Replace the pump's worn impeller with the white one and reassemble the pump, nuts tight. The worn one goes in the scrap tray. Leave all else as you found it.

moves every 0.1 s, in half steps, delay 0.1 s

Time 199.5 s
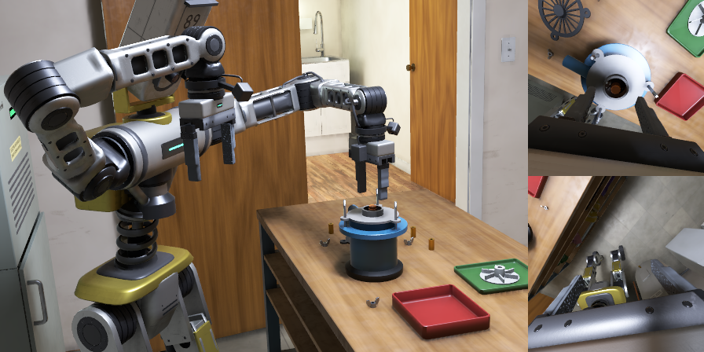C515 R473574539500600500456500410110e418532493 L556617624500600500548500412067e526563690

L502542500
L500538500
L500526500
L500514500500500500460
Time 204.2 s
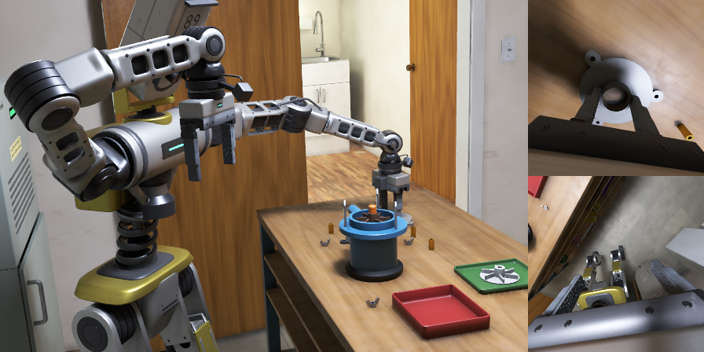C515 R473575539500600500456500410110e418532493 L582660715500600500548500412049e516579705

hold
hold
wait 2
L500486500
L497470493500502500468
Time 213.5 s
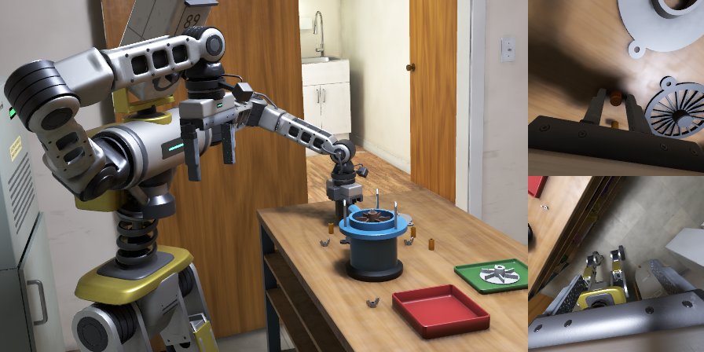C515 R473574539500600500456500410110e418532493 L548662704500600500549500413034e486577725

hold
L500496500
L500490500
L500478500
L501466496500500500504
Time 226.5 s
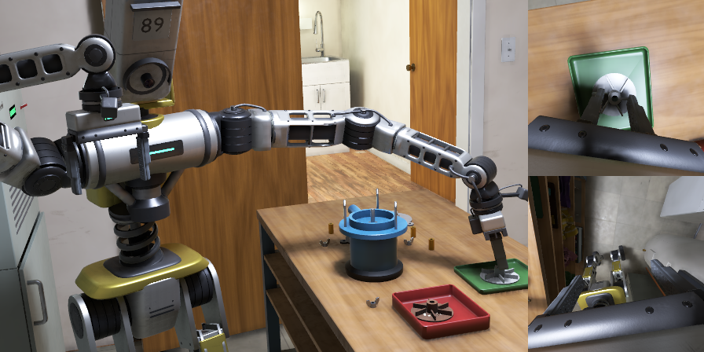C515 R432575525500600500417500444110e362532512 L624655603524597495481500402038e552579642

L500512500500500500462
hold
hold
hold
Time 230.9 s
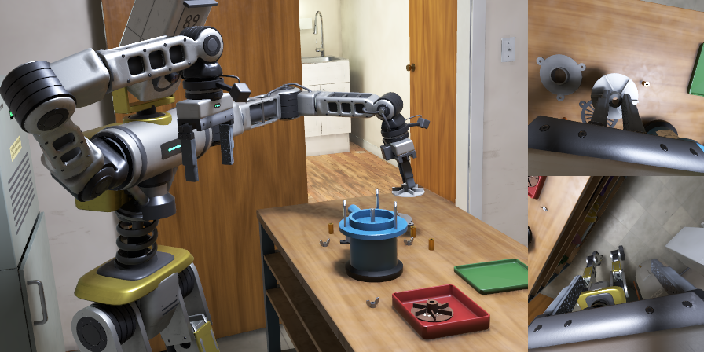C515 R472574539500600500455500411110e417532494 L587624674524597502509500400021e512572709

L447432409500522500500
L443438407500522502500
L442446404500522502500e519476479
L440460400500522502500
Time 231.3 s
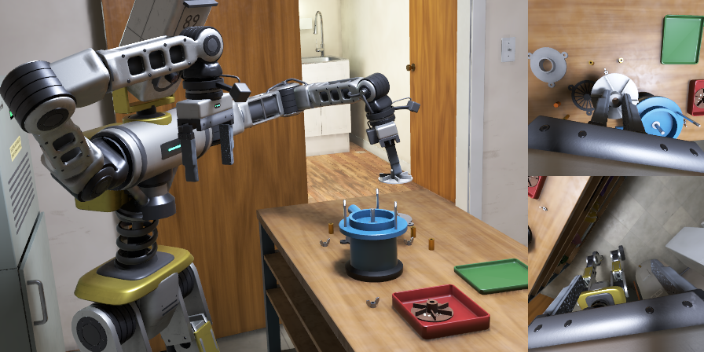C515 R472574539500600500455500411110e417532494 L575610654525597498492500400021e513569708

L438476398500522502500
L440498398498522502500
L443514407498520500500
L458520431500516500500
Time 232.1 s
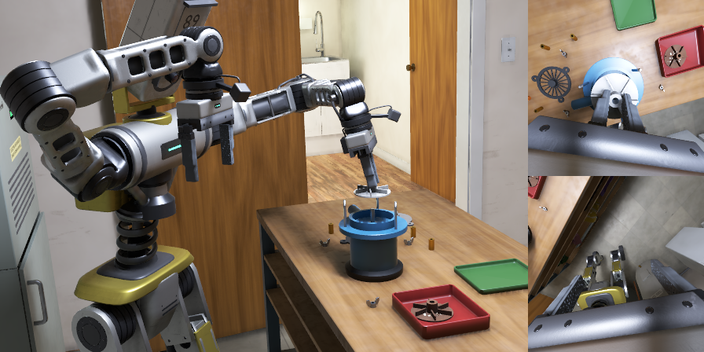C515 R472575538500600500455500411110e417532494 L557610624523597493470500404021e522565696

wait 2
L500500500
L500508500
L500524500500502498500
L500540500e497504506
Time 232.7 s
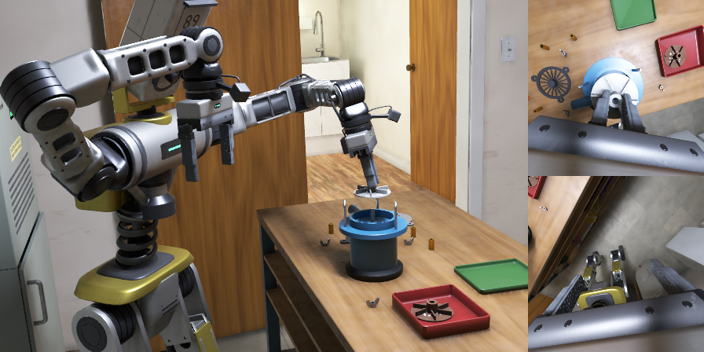C515 R472574539500600500455500411110e417532494 L557610624523597493470500404021e522565696

L500552500
L500556500
L500558500
L500546500
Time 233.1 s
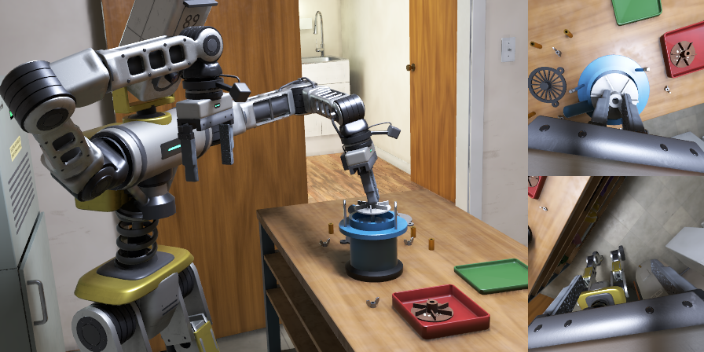C515 R472574539500600500455500411110e417532494 L557621624523597493470500405021e522568697

L500528500
L500512500500500500518
hold
hold
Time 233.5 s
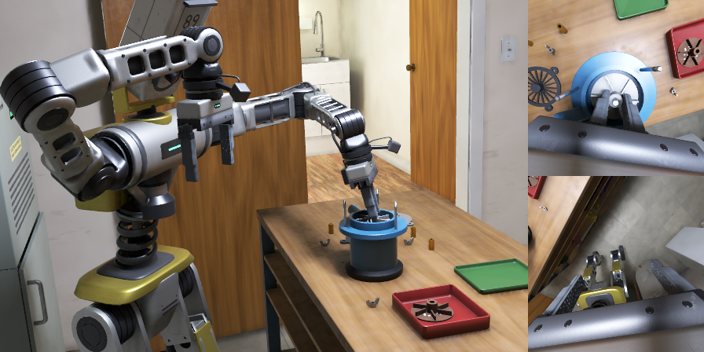C515 R472574539500600500455500411110e417532494 L557628624523597493470500405035e523570697

hold
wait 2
L500484500
L500464500
L500442500
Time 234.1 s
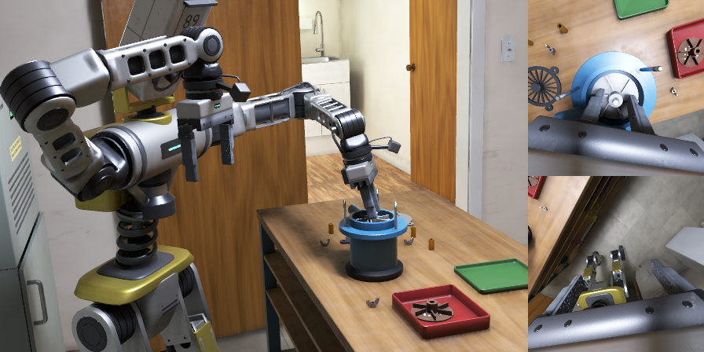C515 R472574539500600500455500411110e417532494 L557627624523597493470500405039e523570697

L499430508500500500496
L496440542502500502500
L492462580501498506500
L489496603503500509500
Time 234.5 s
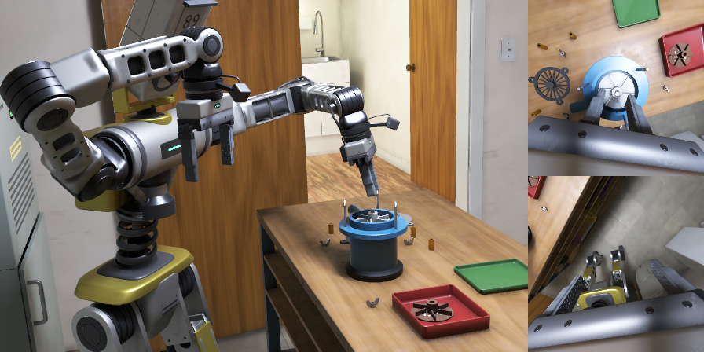C515 R472575538500600500455500411110e417532494 L556614628523597493470500405035e520567700

L489526612503500509500
L489546612502500510500
L490554610503500509500
L488562605505500509500
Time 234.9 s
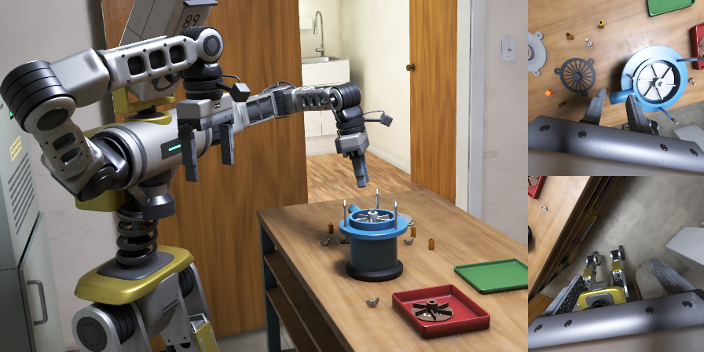C515 R472574539500600500455500411110e417532494 L554617651516598494470500405035e506572714

L489566601505500509500
L491568600503500509500e439516527
L491570600503500509500e446516520
L489570598503500509500e457510516
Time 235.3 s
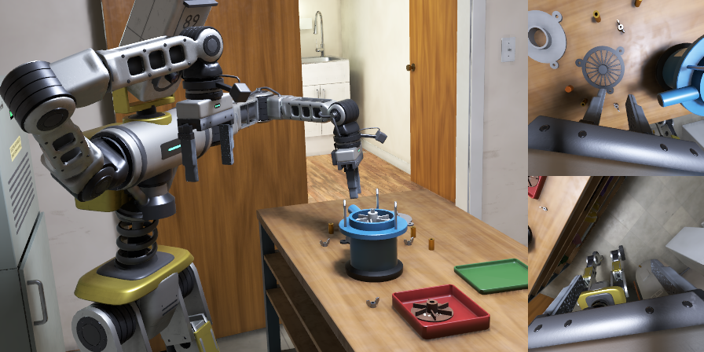C515 R472575538500600500455500411110e417532494 L552631673510599497470500405035e491576722

L490572596503500509500e466504511
L490572594505500509500e474504508
L491566586503500507500
L492550564503500505500
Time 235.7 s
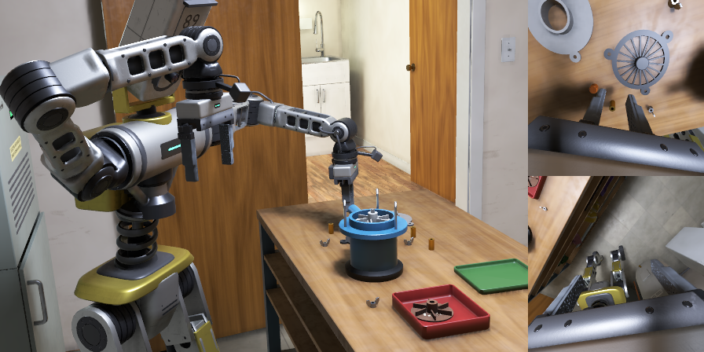C515 R472575539500600500455500411110e417532494 L550647694503600499470500405035e484577725

L496532542
L499516518502500502500
L499504506
hold
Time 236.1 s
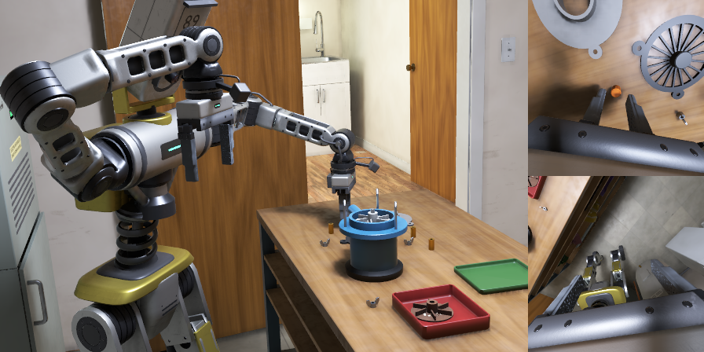C515 R472574539500600500455500411110e417532494 L548655705500600500470500405035e483577725

hold
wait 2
L500500498
hold
L500502498
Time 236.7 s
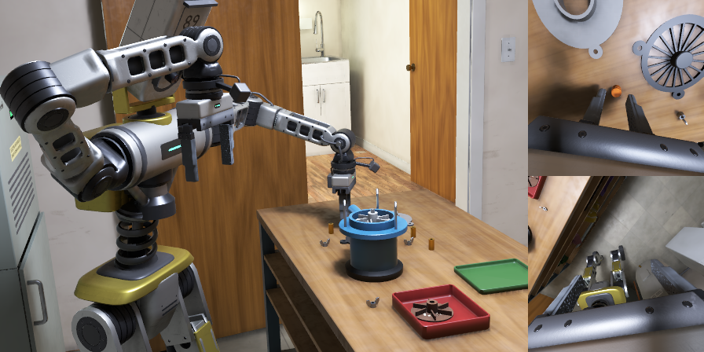C515 R472574539500600500455500411110e417532494 L548655705500600500470500405035e483577725

hold
L500500500
hold
L500504500
L500512500
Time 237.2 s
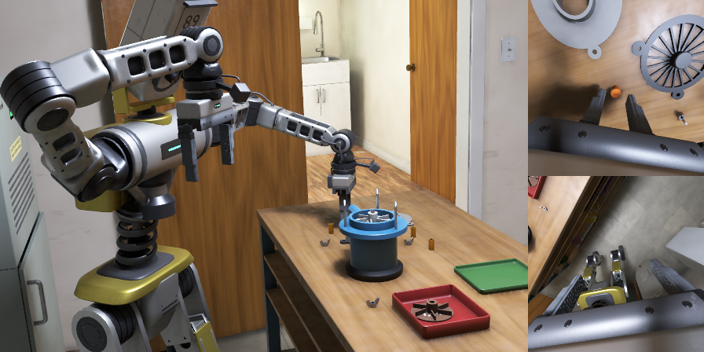C515 R472574539500600500455500411110e417532494 L549655704500600500470500405035e483577725

L498522500
L500530500
L500528500
L500518500
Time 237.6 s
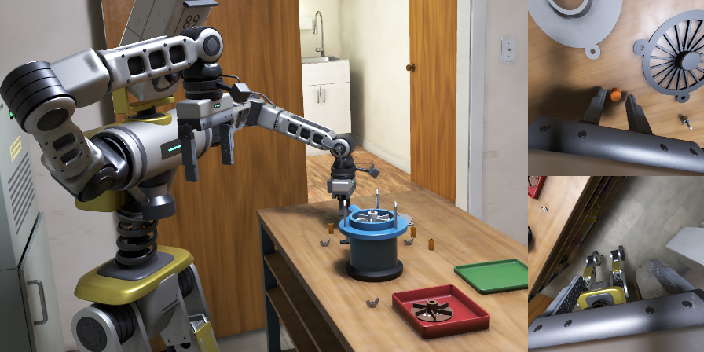C515 R472574539500600500455500411110e417532494 L548659704500600500470500405035e485577725

L500510500500498500466
L500504500
hold
hold
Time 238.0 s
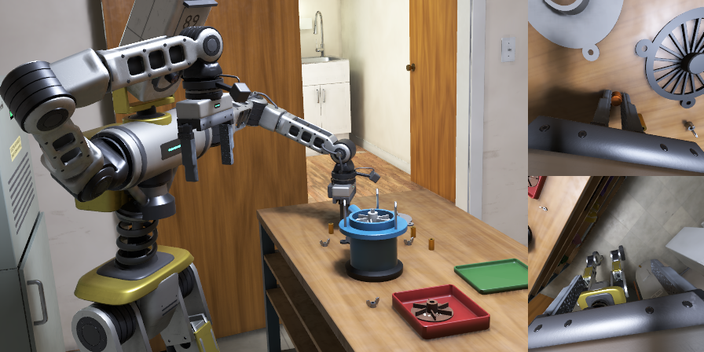C515 R472574538500600500455500411110e417532494 L548662704500600500470500404017e486577724

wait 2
L500494500
L501486496
L504470470
L504454444
L508438420
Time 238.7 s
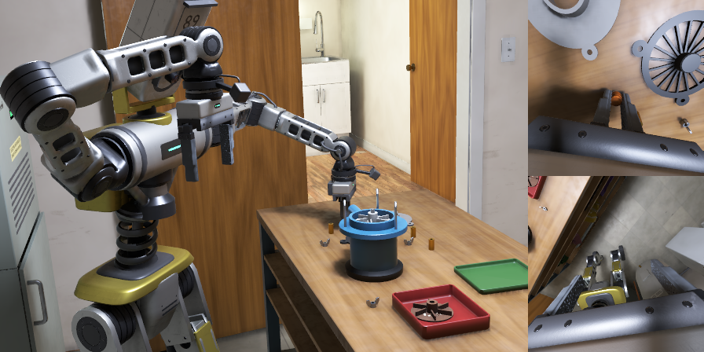C515 R472574539500600500455500411110e417532494 L549659702500600500471500404017e486577725

L510426408
L509422402
L509422402
L509424402
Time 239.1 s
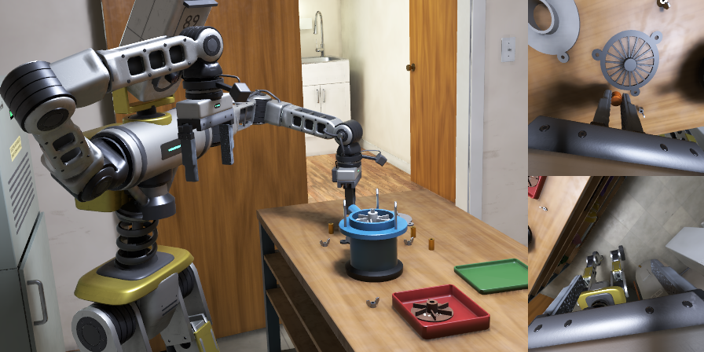C515 R472574539500600500455500411110e417532494 L550643683500600500470500404017e491576722

L509426400
L509428398
L509432396e568474450
L510438392e569466442
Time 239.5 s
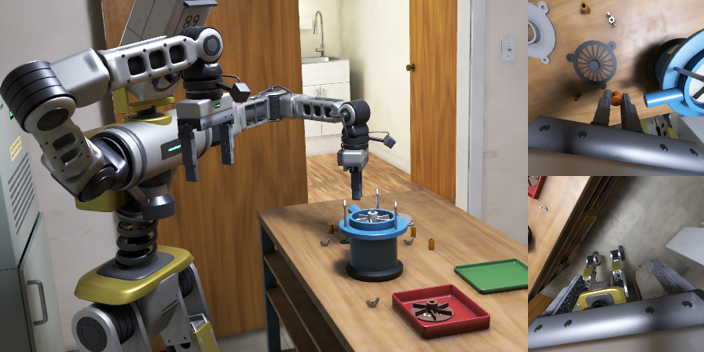C515 R472574539500600500455500411110e417532494 L552627661500600500470500404017e504573715

L512444391498500500500e569462431
L511458388
L510470392
L509486416
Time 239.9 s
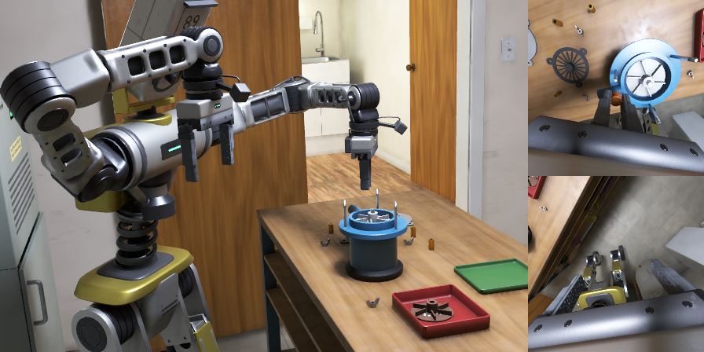C515 R472574538500600500455500411110e417532494 L555615638500600500470500404017e520566700

L506498446
L502502474
hold
hold
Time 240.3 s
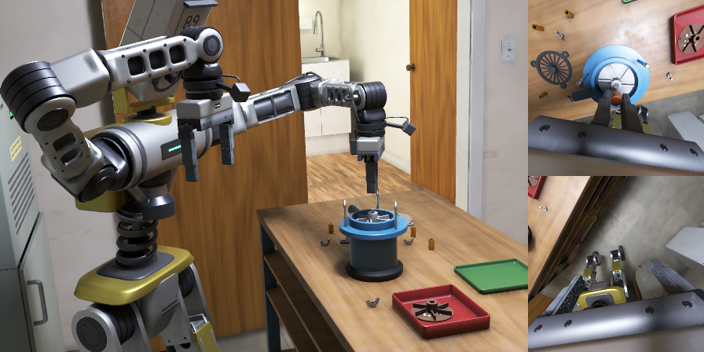C515 R472574538500600500455500411110e417532494 L556613624500600500470500404017e526563690

hold
hold
L500508500
L500518500
L500530502
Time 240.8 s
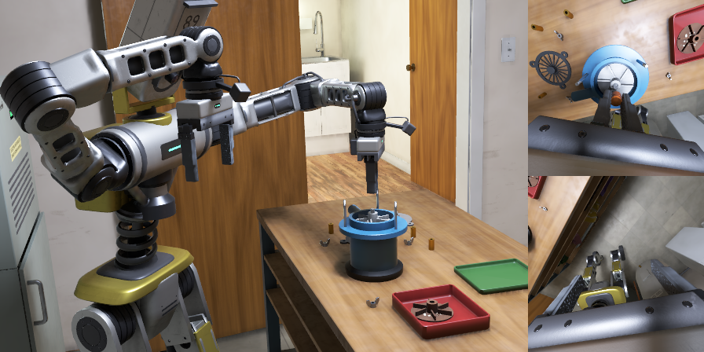C515 R472574539500600500455500411110e417532494 L556614624500600500470500404017e526564690

L500536502
L500540500
L500536498
L500526500
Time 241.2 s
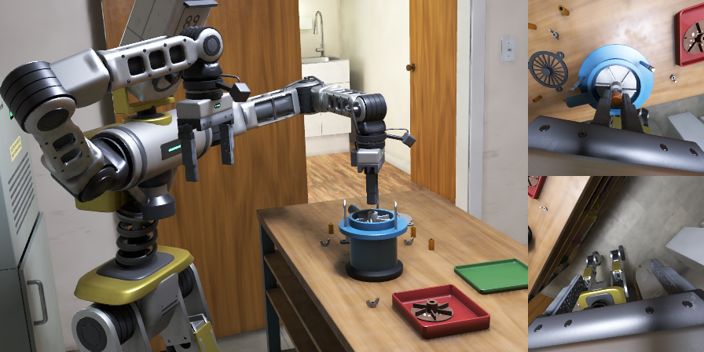C515 R472574539500600500455500411110e417532494 L556621624500600500470500404017e526566691

L500516500500502500500
L500514500
L500514500
L500520500
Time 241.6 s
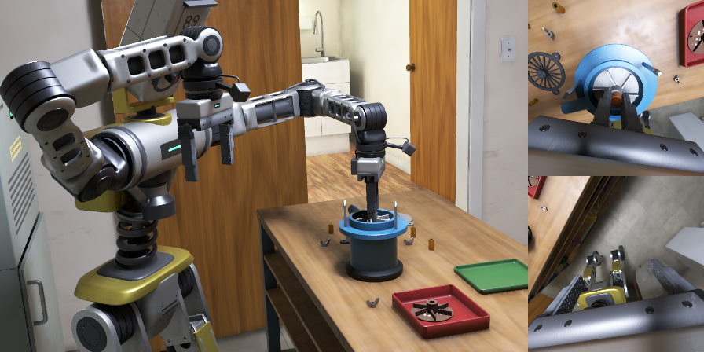C515 R472574539500600500455500411110e417532494 L556625624500600500470500405017e526568690

L500524500
L500526500
L500528500
hold
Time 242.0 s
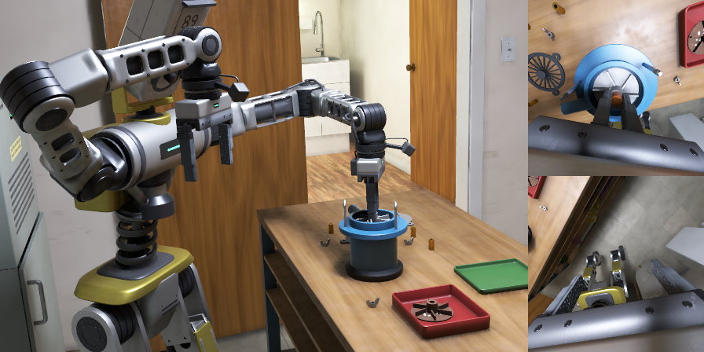C515 R472574539500600500455500411110e417532494 L556625624501600500470500405017e526568691

hold
L500516500
L500506500
L500500500
L500496500
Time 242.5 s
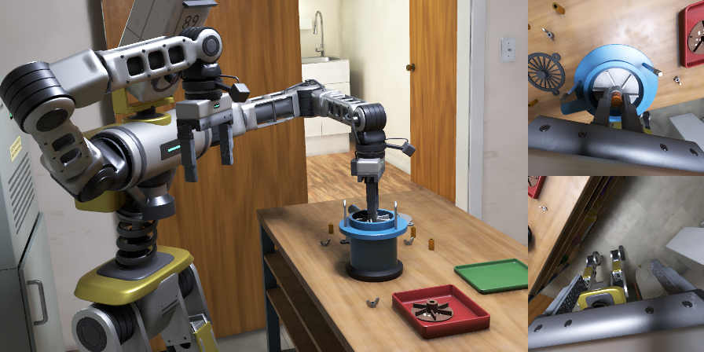C515 R472575538500600500455500411110e417532494 L556625624501600500469500405017e526568691

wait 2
L500498500
L500500500500498500517
hold
L500500500502500500500
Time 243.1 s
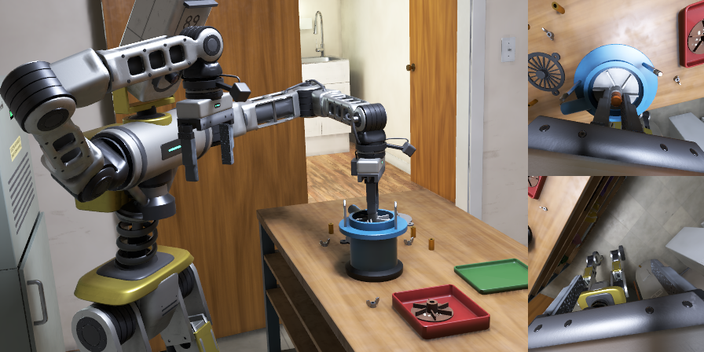C515 R472574539500600500455500411110e417532494 L556625624501600499470500405028e526568691

hold
hold
hold
L500490500
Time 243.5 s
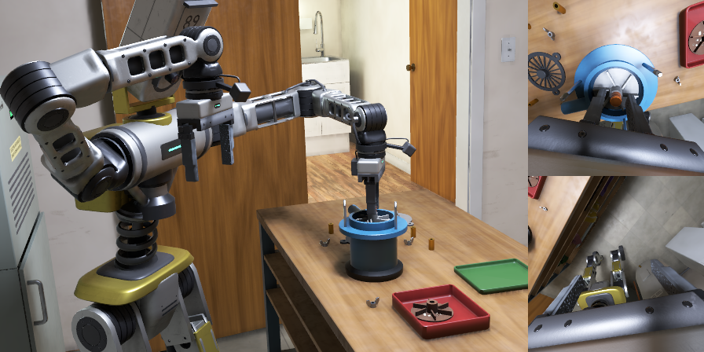C515 R472574539500600500455500411110e417532494 L556625624500600500470500405034e527568690

L500476500
L500456500
L501440506500500500532
L509430536e485476520
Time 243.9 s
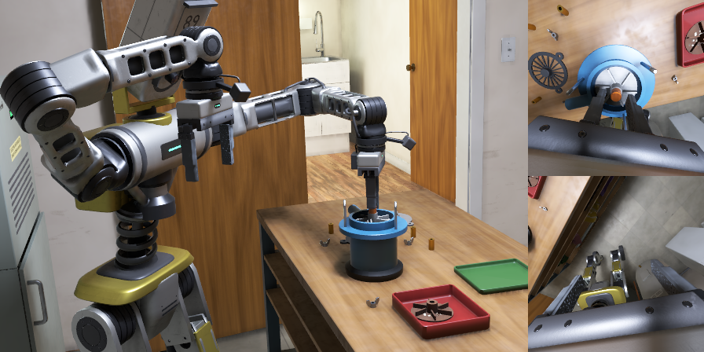C515 R472574539500600500455500411110e417532494 L556620624501600500470500405034e526566690

L520432572
L530444599
L533464614
L535492618
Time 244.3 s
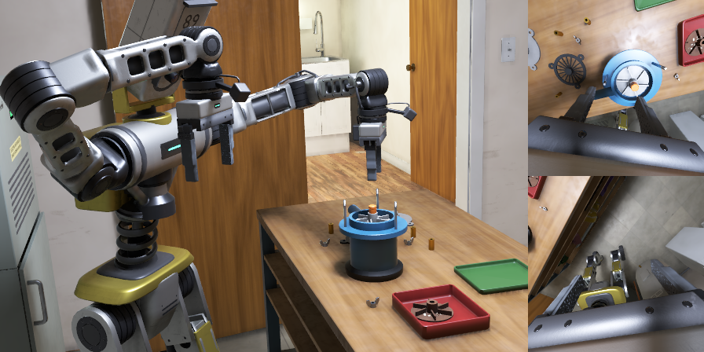C515 R472574539500600500455500411110e417532494 L560606638501600500470500405066e521563698

L535518618
L533544614
L532560610
L531572604
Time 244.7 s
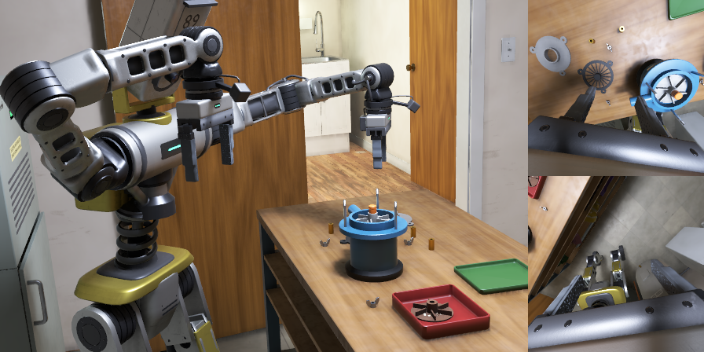C515 R472574539500600500455500411110e417532494 L567609663500600500470500405066e512568708

L530580598
L529584591
L527586589
L527588589
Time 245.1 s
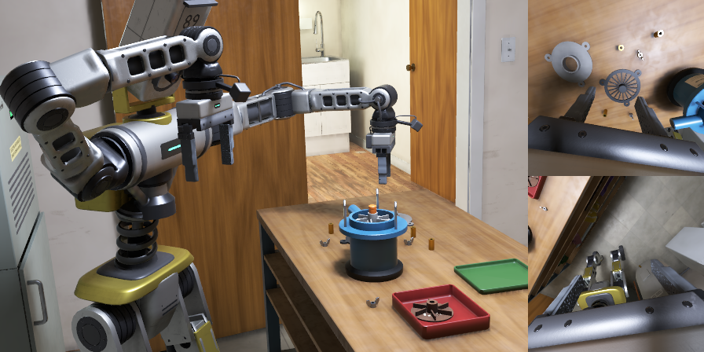C515 R472574539500600500455500411110e417532494 L574626685500600500470500405066e507572713

L527590589
L528588585
L526580581e530510476
L521560564
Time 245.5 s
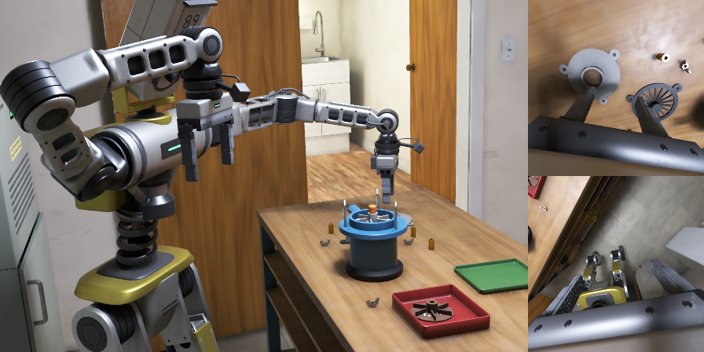C515 R472574539500600500455500411110e417532494 L579645705500600500470500405066e509575712

L514538541
L508518517
hold
L500500498
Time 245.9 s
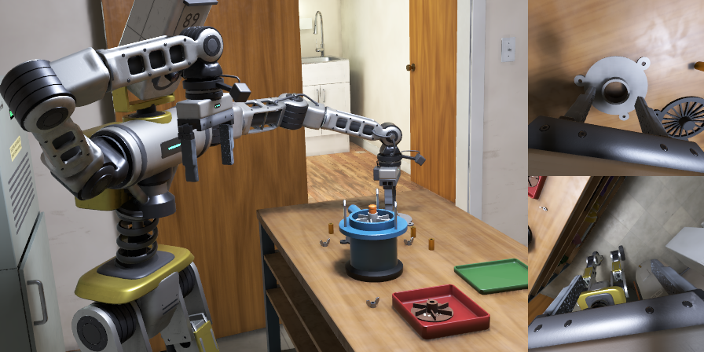C515 R472575539500600500455500411110e417531493 L582654715500600500470500405066e514577707

hold
hold
L500506500
L500514500
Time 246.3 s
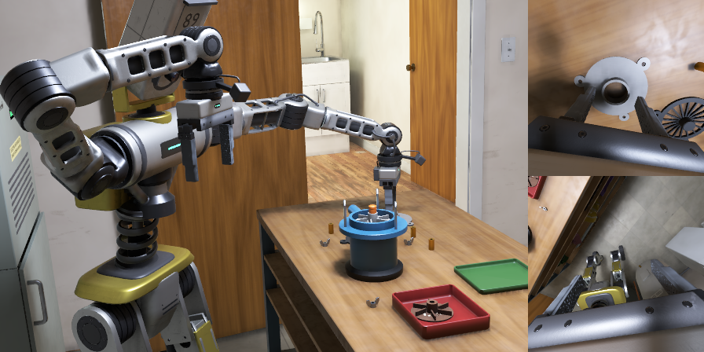C515 R472574539500600500455500411110e417531493 L582654715501600500470500405066e514577707

L500524500
L500530498
L500524500
L500514500500500502460
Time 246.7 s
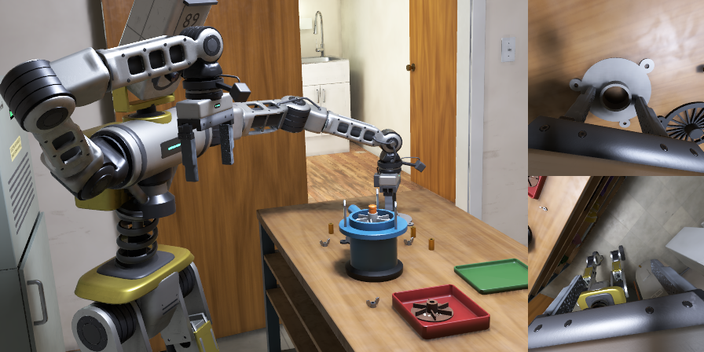C515 R472574539500600500455500411110e417531493 L582660714500600500470500405066e515579706

L500506500500500500460
L500502500500500500460
L500502500500500500490
L500502500500500500490
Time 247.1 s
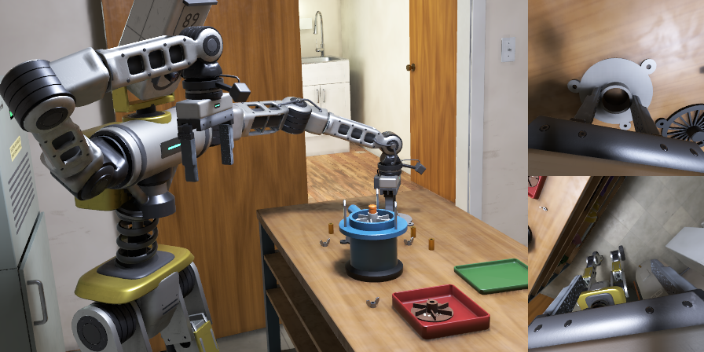C515 R472575538500600500455500411110e417531493 L582661715500600500470500405049e516580705

L500502500500500500490
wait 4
L500496500
L498486498
L495458481
L488432458
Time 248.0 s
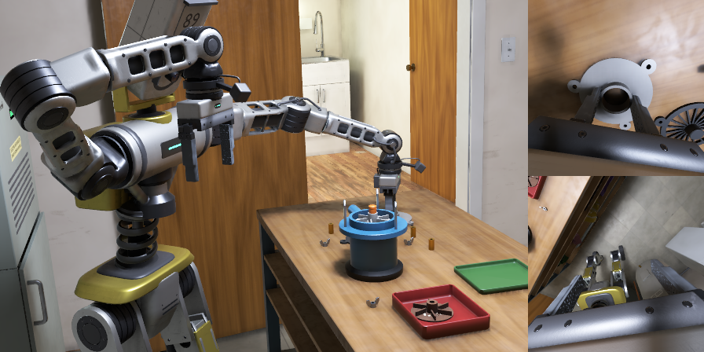C515 R472575539500600500455500411110e417531493 L582658714500600500470500405049e515579706

L483414439
L478404428
L476404418
L473408411
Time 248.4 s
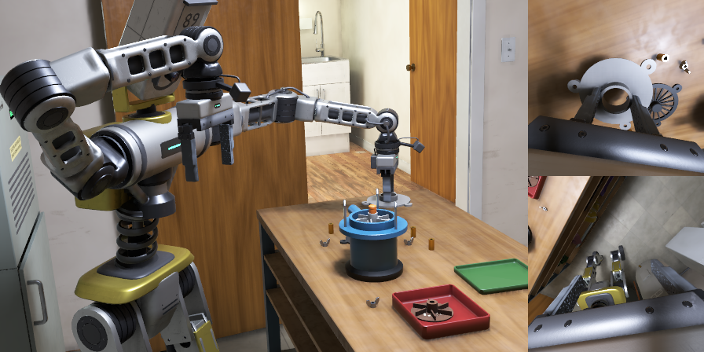C515 R472574539500600500455500411110e417531493 L578639700501600500470501405049e508574712

L472416405
L470424401
L469432394
L468440388e526480476
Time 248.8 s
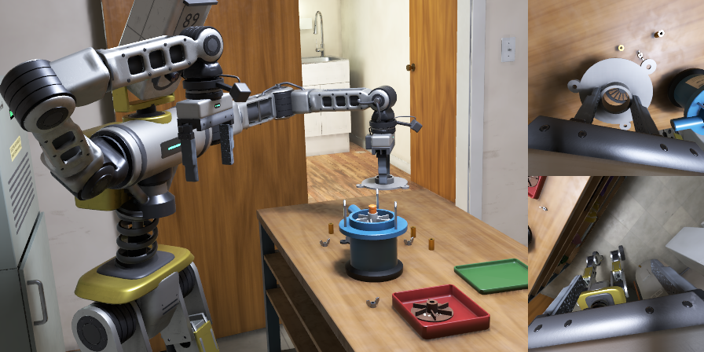C515 R472574539500600500455500411110e417531493 L572622680501600501470501405049e507572713

L467450384498502502500e533474469
L467460382
L465472380
L464482377
